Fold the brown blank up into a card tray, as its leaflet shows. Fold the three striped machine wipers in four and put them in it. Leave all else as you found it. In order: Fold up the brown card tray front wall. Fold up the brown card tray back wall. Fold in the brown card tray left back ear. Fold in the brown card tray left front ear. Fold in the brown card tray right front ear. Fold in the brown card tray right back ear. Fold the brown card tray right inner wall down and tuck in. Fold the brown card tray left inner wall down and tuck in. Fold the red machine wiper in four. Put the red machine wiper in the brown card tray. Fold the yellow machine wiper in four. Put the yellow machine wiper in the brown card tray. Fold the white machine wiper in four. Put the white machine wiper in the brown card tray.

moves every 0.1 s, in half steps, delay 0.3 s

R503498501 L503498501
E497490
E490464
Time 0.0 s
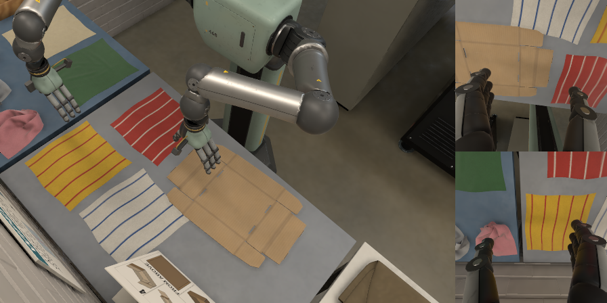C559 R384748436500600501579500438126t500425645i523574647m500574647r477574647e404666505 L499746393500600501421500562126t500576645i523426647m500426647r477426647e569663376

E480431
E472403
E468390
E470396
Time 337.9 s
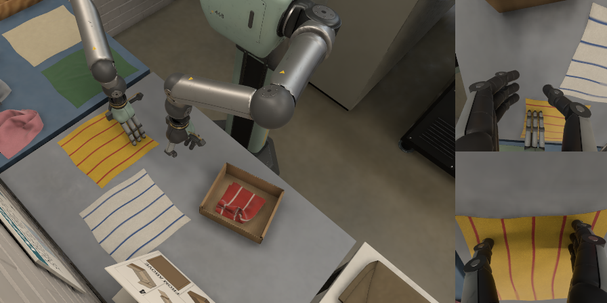C559 R431795446499600499575500434126t500425645i523574647m500574646r477574647e405685503 L486768410500600500436500423040t500529645i523472647m500472647r477472647e543662377

R524502524
R522504521
R520504520
R516502518t500502501i500500501
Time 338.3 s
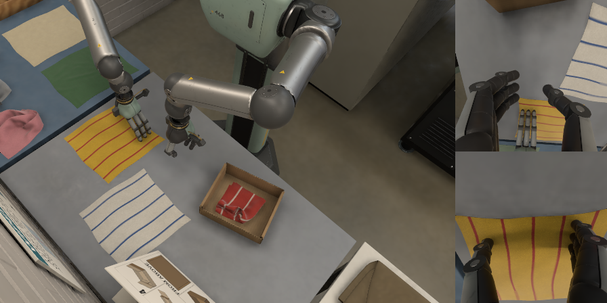C559 R435795450500600499575500434126t500425644i523573646m500574646r477574647e404686506 L486768410500600500436500423040t500529645i523472647m500472647r477472647e543662377

hold
Ri500500501
Rt500503501
R503504500
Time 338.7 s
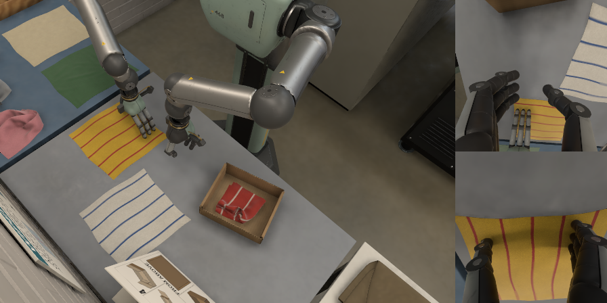C559 R439795454499600500575500434126t500423645i523573646m500574646r477574647e404687507 L486768410500600500436500423040t500529645i523472647m500472647r477472647e543662377

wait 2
R501488502
R501476502
R499470498501494502500t500501501
R496468501503490500500t500499500i500501500
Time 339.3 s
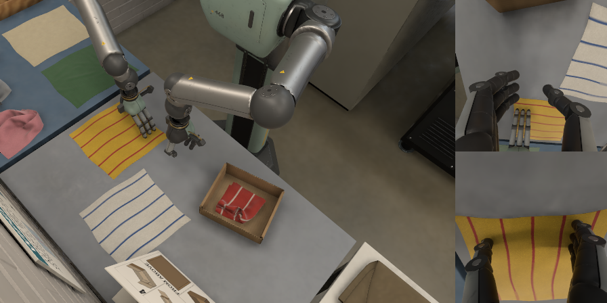C559 R439795454500600500575500434126t500424645i523574647m500574646r477574647e404687507 L486768410500600500436500423040t500529645i523472647m500472647r477472647e543662377

R492468499502486499500
R489470499500486500500
R492482499500490500500
hold
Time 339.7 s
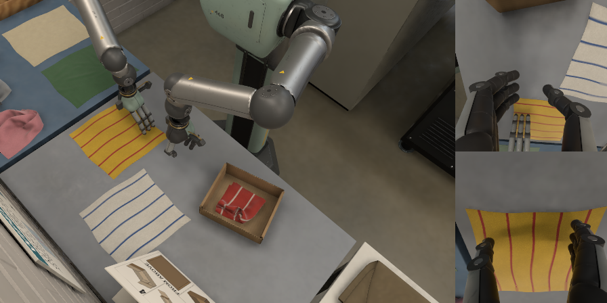C559 R438789454500600501578501438126t500425646i523574647m500574646r477574647e403684508 L486768410500600500436500423040t500529645i523472647m500472647r477472647e543662377

hold
hold
hold
R497496500500492500500t500501500i500498500m500497501r500498500 L494500505
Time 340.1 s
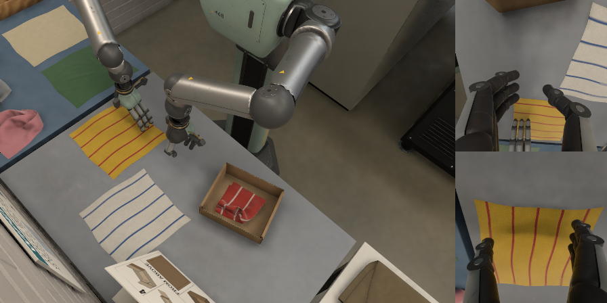C559 R436786454500600501582500443126t500425645i523574647m500574646r477574647e403681509 L486768410500600500436500423040t500529645i523472647m500472647r477472647e543662377

R490494500500484500500t500505500i500494500m500494501r500494500 L483502508
R486492501500480500500t500508500i500491500m500491501r500492500 L477504510500502500500
R484492502500476500500t500510499i500490499m500489499r500490499 L475504510
R483492501498474501500t500509499i500490499m500490499r500490499 L475504510
R482492499498474501500t500508499i500490499m500490499r500489499 L475504510
